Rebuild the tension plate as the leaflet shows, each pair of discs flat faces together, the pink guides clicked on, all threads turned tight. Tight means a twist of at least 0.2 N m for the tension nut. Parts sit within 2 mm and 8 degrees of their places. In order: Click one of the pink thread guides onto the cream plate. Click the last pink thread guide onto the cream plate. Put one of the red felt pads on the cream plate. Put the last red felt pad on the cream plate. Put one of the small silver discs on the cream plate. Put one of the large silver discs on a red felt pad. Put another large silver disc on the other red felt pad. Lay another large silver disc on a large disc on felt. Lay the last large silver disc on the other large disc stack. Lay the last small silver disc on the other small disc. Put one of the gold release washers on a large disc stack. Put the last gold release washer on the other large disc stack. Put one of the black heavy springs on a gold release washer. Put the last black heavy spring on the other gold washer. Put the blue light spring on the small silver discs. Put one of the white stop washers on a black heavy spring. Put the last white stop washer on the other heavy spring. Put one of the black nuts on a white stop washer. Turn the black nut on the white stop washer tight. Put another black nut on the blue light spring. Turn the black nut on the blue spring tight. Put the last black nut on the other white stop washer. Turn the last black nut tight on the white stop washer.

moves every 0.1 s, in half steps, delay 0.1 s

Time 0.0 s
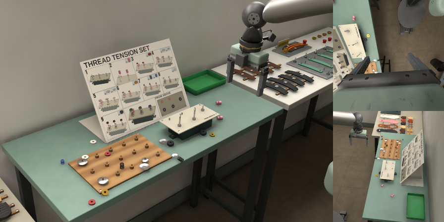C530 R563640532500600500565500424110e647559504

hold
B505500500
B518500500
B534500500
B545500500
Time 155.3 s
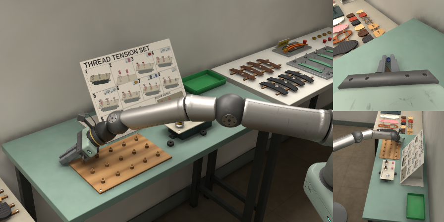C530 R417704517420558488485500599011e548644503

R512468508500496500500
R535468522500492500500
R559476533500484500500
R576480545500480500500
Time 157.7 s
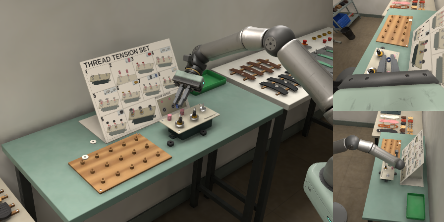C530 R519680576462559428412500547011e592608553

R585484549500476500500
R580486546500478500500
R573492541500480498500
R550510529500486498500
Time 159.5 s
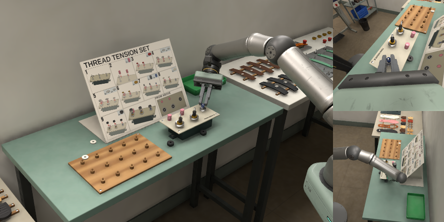C530 R540688588477558422404500528011e597620563

hold
R500502500502500500506
hold
R500500500500500500500
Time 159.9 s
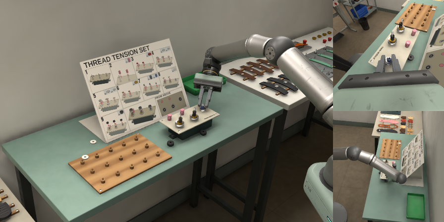C530 R540689588477559422404500528017e597620562

hold
hold
hold
R500480500
R497458496
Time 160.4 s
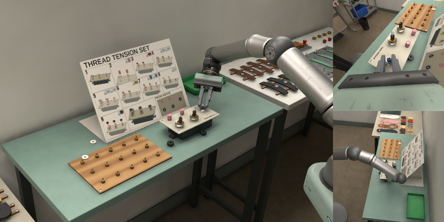C530 R540689588477558422404500528017e597619562

R489442484502502500500
R476440468502506500503
R458460449504510497500
R443486434506514497500
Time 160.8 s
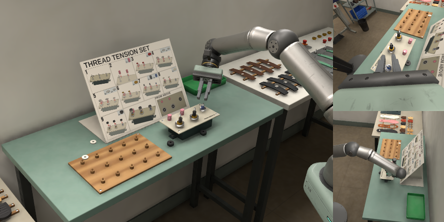C530 R537677583474560424405500532020e597608556

R437504425507514497500
R439510424508514498506
R439516428506514499500
R447522435506514497500
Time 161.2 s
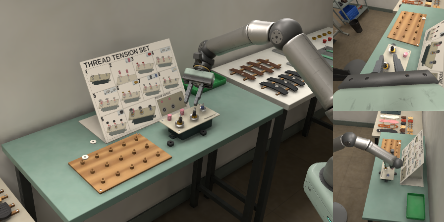C530 R523678567468564430409500542026e593598546

R465532456504510497500
R482538479502504500500
R493532495
R498518498
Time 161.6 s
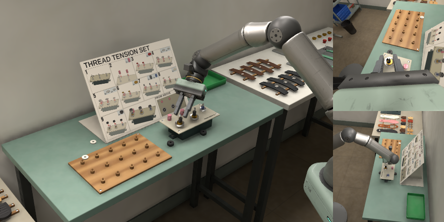C530 R516686559465566433412500547026e590598543

R500508500
hold
hold
hold
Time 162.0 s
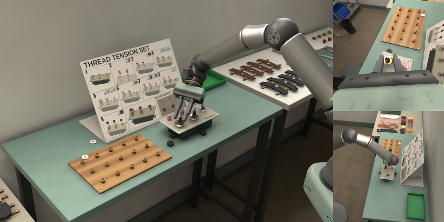C530 R516687559465566433412500547026e589599544

hold
R502500500
R502500500500500500485
hold
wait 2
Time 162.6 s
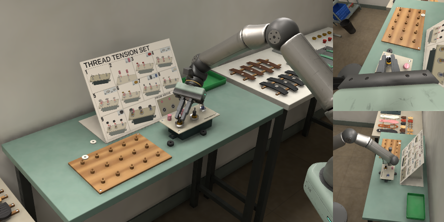C530 R516687559465566433412500547013e590599544

R500500500500500500510
hold
hold
hold
R500482500
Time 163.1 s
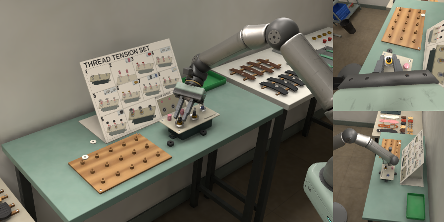C530 R516687559465566433412500547023e590599544

R498462498
R491456496500502500500
R478462490500504500500
R455482478502508500500
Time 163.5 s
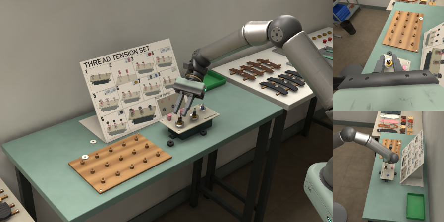C530 R515680558464566434412500548023e591595541

R431504468502512500500
R418516463500514500500
R413518462500516500500
R413516460502516500500
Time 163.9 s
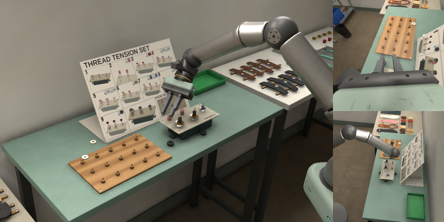C530 R499680551459566438417500555023e584598537

R411516460502516500500
R411518462500516500500
R413518462500516500504
R413516460502516500500
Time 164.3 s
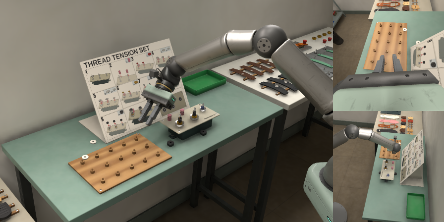C530 R482684543453567443423500564023e577602533

R413516460502516500500
R413518462500516500500
R411518462500516500500
R411516460502516502500
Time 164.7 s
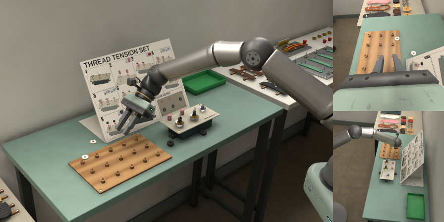C530 R463687535447568449431501572027e567610527

R413516460502516502500
R416516463500516500500
R420518466500514500503
R445518476500510500500
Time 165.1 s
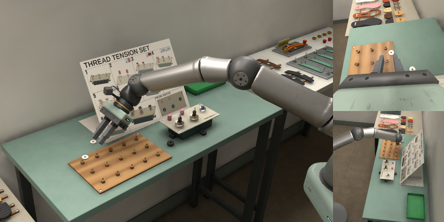C530 R441692525441568457441500581027e556628517

R467518486500506500500
R485514497
R496514499
hold
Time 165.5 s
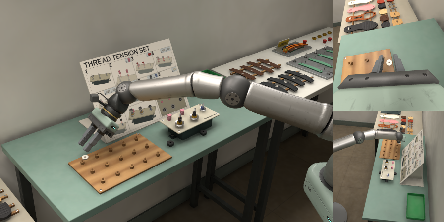C530 R435695522440568459444500583030e553636516

R500502500
hold
hold
hold
R500514500
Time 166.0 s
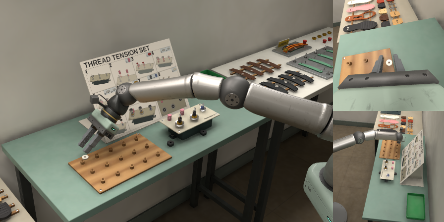C530 R435696522440568459444500583030e553636516

R502526500
R502530500
R500526500
R500522500
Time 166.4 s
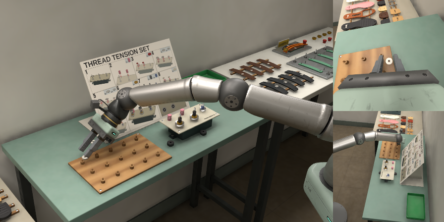C530 R435702522440568459444500583030e553639516

R500514500
hold
hold
R500500500500500500486
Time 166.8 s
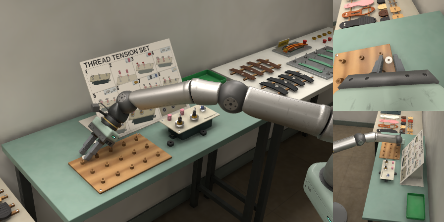C530 R435703522439568459444500583030e553640516

hold
hold
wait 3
R500480500
R504456501
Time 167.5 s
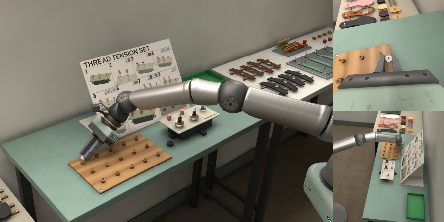C530 R435703522440568459444500583020e553639516

R520432508502496500500
R538426519502492500500
R561440533500488500500
R579464542498484500500
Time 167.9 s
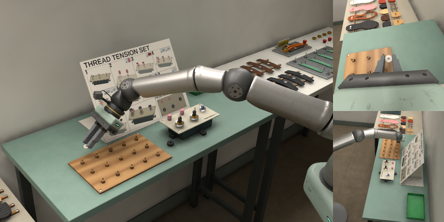C530 R441689525441568457441499581020e558622519

R588478546498480500500
R591484548500480498500
R593486547500480498500
R593486547500480500500
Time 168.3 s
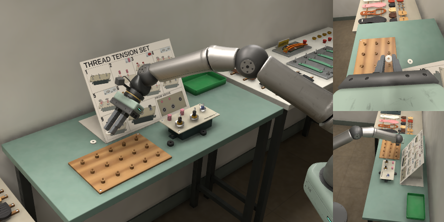C530 R460684535447568449430500572020e568610527

R591486548500480500500
R590486546500480498500
R591486548500480498500
R591486548500480500500
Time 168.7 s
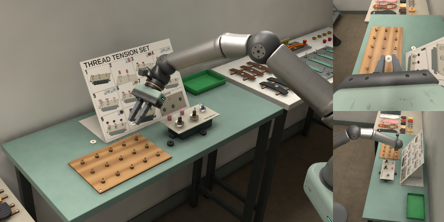C530 R480680545455568442421500561020e577603534

R591486548500480500500
R591484548500480498500
R591486548500480498500
R591486548500480500500
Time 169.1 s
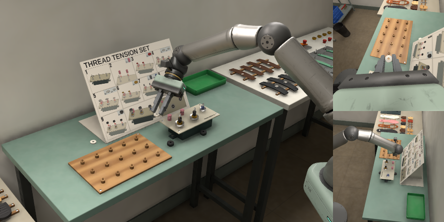C530 R501677556464568436413500549020e585599540

R591484548500482500500
R588484546500482498500
R584488545500482498500
R577492542500482500500
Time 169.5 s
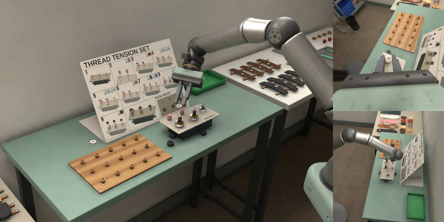C530 R520674566474568432407500536020e592598545

R556510528500488500500
R529526515500494500500
R511526506
R504518501
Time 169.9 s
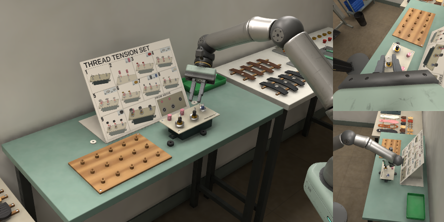C530 R531676571479568430404499529020e594599548

R500510500
hold
hold
hold
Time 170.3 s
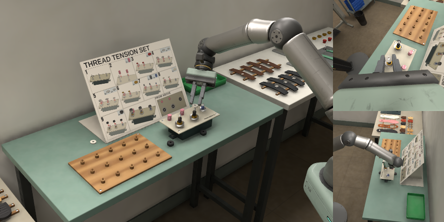C530 R531678572479568430404500529020e594600548

hold
R500506500
R500512500
R500514502
R500512500
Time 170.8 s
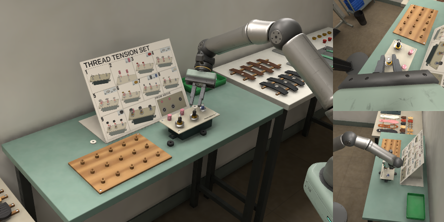C530 R531680572479568430404500529020e593601549

R500508500
hold
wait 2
R500506500
R500512500
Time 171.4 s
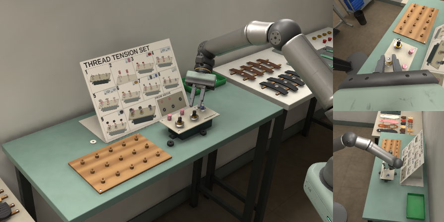C530 R531681572479568430404499529020e593601549

R500512500
R500508500500500500510
R500504500500500500507
hold
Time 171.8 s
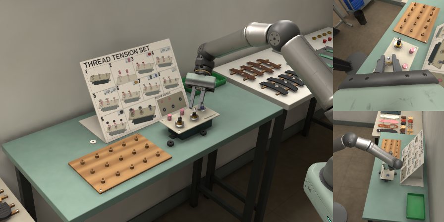C530 R531684572479568430404500529030e593602549

hold
hold
hold
hold
hold
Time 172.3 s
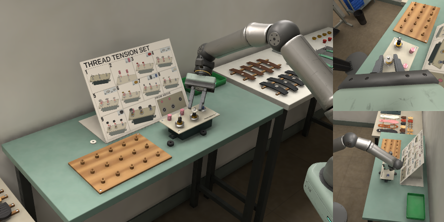C530 R531684572479568430404500529027e593602549

hold
R500480500
R500460498502496500500
R495452495507486497500
R486456490513474495500
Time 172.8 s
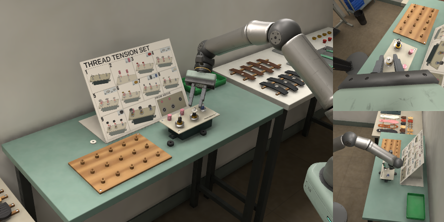C530 R531678571481569430404500526027e593600547

R479470484524460497500
R474486479530448498500
R471494477531444500500
R472494479531442504500
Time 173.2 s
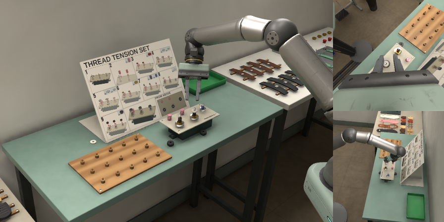C530 R526672568503582442400500493027e585599539

R472492479532442508500
R470494479531444510500
R470496479527442511500
R469494477523440514500
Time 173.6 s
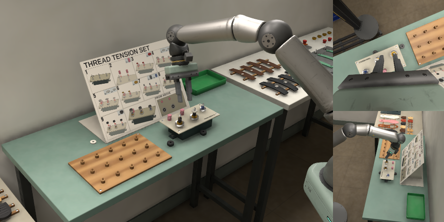C530 R519671563518593468413500451027e580595529

R466498474517440515500
R465500474512438512500
R463504475508436509500
R460504473503436507500
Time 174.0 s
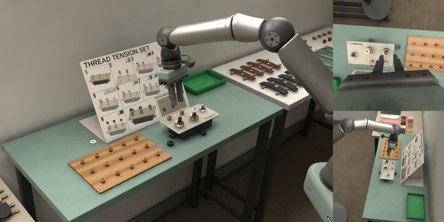C530 R512671558519598488445500416027e578593522

R460506473501436506500
R460508471501436504500
R460508473500436502500
R460506473500434500500
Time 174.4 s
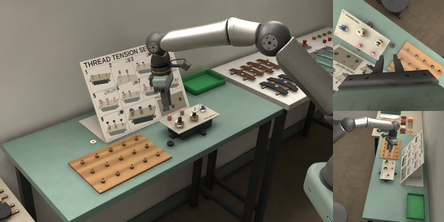C530 R503672552518598498492500400027e574596519

R458508471500434500500
R458510471500436500500
R456510474500436500500
R453512476502436498500
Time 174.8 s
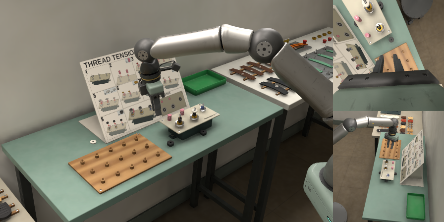C530 R494674545517598507541500409027e568601516

R449512477505436495500
R445516480509436492500
R442518483514438489500
R438522485518438488500
